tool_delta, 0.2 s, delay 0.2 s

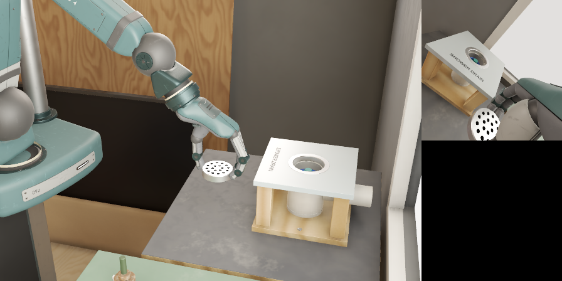R 12 513 883, 0 100 0, 93 0 -37, 52, tips 16 12 124, 21 80 125, 4 80 125. Camera 645, 0 46 89, 100 0 0

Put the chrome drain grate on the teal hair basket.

R556582482500500489485t499514499i500491499m500494499
